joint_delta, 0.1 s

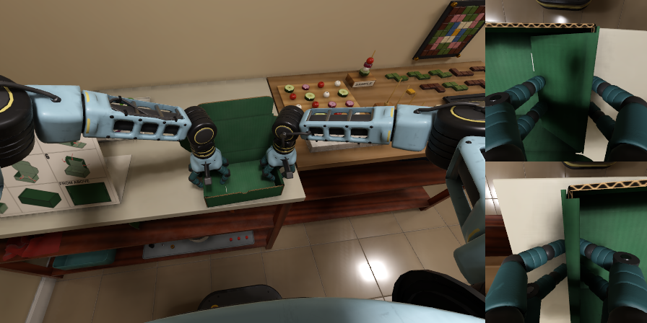R joints 82 39 -107 94 -99 68 147, 473 -167 25, 0 0 -100, 0 100 0, 4, tips 19 -5 124, 19 15 128, -19 17 128, -19 -2 129. L joints 100 13 -126 87 103 -57 -20, 466 44 51, 0 -1 -100, -5 100 -1, 48, tips 19 32 131, 19 -32 131, -19 -32 131, -19 32 131. Torso joints 774. Base. Head -7 55. Camera 123 -9 604, 57 -7 -81, -13 -99 0

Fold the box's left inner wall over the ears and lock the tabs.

R494494498489502498490496t500506497i500476487m500474486r500532475 L496505496499496504496496t500497499i500505500m500505500r500496499 B500500500
